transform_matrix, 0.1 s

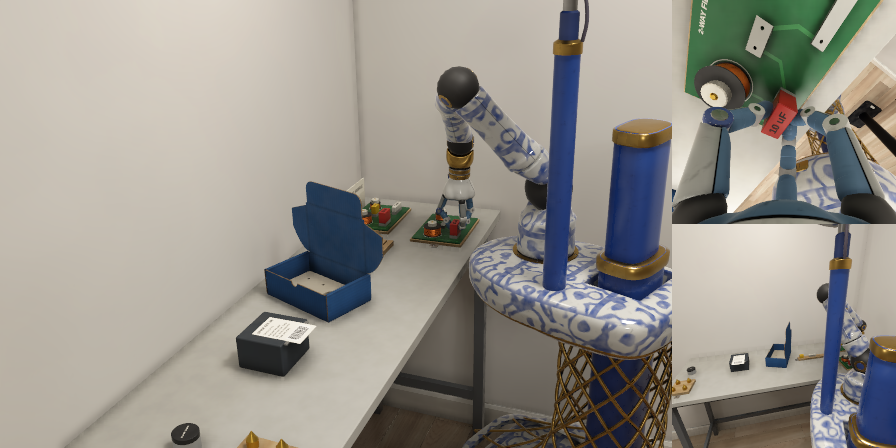R 372 -41 893, 3 1 -100, -92 -38 -3, 13, tips 0 -22 145, 5 10 142, -4 10 142. Base. Camera -850 1481 1691, 70 -61 -37, -67 -74 -6
matrix: 0.379 -0.925 0.031 0.372 -0.925 -0.379 0.006 -0.041 0.006 -0.031 -1.000 0.893; gripper: 0.013; thumb: 0.000 -0.022 0.145; index: 0.005 0.010 0.142; middle: -0.004 0.010 0.142
base: 0.000 0.000 0.000

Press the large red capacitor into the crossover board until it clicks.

matrix: 0.379 -0.925 0.024 0.371 -0.926 -0.379 0.005 -0.041 0.005 -0.024 -1.000 0.893; gripper: 0.030; thumb: 0.000 0.013 0.123; index: -0.025 -0.014 0.109; middle: 0.025 -0.014 0.110
